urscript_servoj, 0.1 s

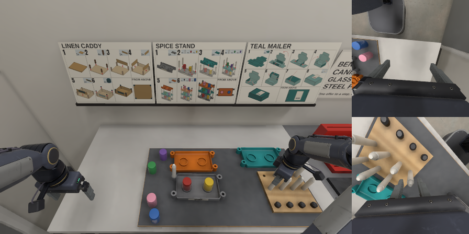R joints 35 30 5 97 -28 46 -58, 416 -441 116, 0 0 -100, -71 71 0, 37. L joints -9 -1 -30 124 -25 52 -7, 298 347 218, 0 0 -100, 0 100 0, 110. Torso joints 585. Base. Head 0 41. Camera 56 0 787, 75 0 -66, 0 -100 0
servoj([0.6182, 0.5214, 0.0898, 1.7009, -0.4841, 0.7960, -1.0094]) # right
rq_move(169) # right
servoj([-0.1558, -0.0204, -0.5272, 2.1662, -0.4313, 0.9083, -0.1182]) # left
rq_move(0) # left
set_torso([0.585])
set_base([0.000, 0.000, 0.0000])
set_head([0.0009, 0.7160])

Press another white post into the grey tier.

servoj([0.6247, 0.5852, 0.0683, 1.7087, -0.5090, 0.7198, -0.9918]) # right
servoj([-0.1557, -0.0218, -0.5273, 2.1670, -0.4321, 0.9083, -0.1181]) # left
set_base([0.000, 0.000, -0.0001])
set_head([-0.0019, 0.7172])
